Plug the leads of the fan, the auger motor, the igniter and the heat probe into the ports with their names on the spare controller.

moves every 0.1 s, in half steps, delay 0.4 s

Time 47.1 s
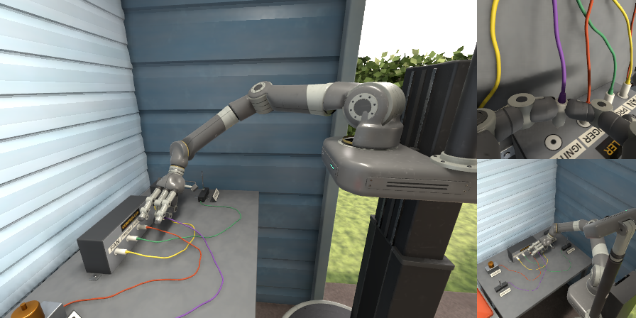C519 R426616425480578441490438422006t500489657i530595677m500519658r470594677e524510470

Ri500516488r500515489
Ri500514489r500513491
Ri500511491r500511491
Rr500507494
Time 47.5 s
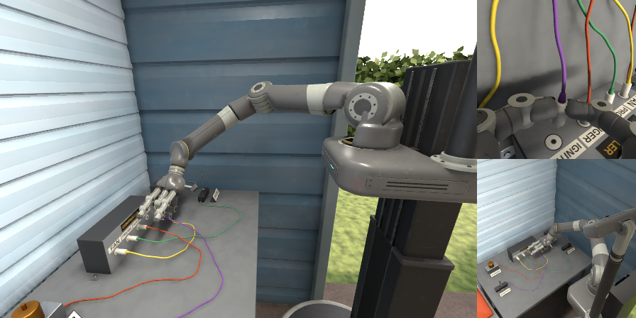C519 R426615425479578441490439422006t500489657i530614666m500519658r470613666e524509470

hold
hold
R481502508496492499500
R467504514492484500500
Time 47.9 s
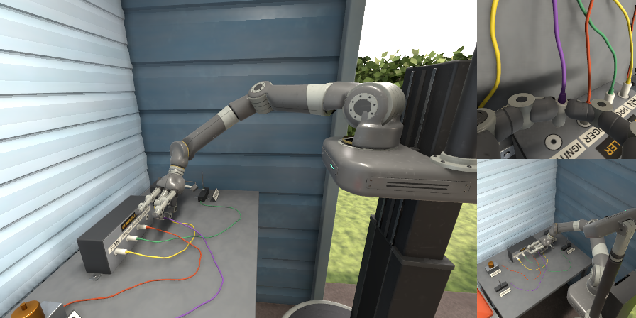C519 R426615425479578441490439422006t500489657i530626655m500519658r470623659e524509470

R467506510492486500500
R480504504494492500500
R488500502
R488498502
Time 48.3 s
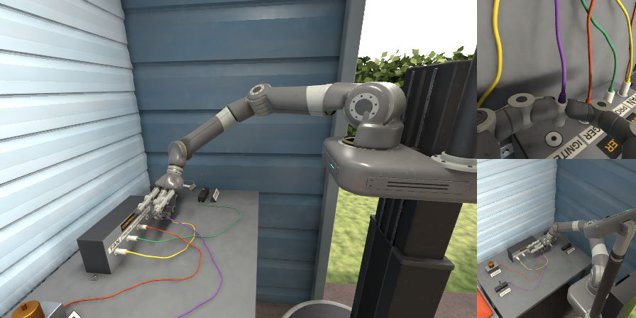C519 R422616426484576437496435424006t500489657i530626655m500519658r470622660e521515466

R488500502
R488500502
R488500502
R484500503
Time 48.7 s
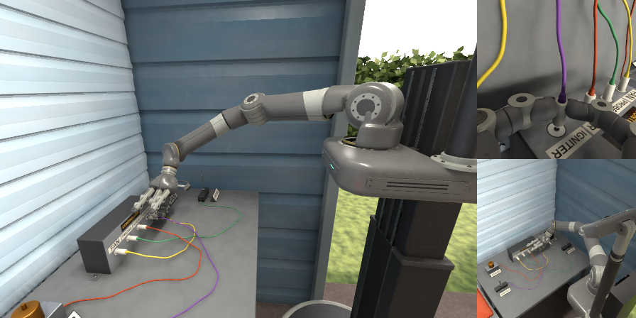C519 R419616427485574435498434425006t500489657i530626655m500519658r470622660e517520462

R482498501
R480498504
R482498503
R488498502
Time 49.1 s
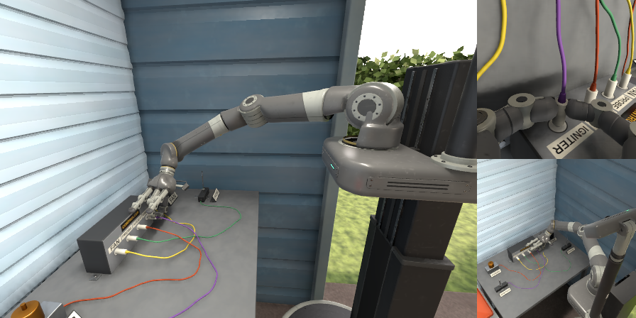C519 R417616427486574435498434425006t500489656i530626655m500519658r470622660e515522459

R494498502
R498498501
R500498500
hold
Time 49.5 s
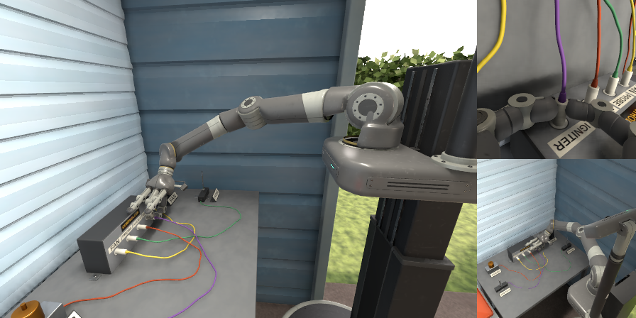C519 R416616427485574435498434425006t500489656i530626655m500519658r470622660e514523458

R498498501
hold
Rt500511493m500481490
Rt500504498m500493497r500502499
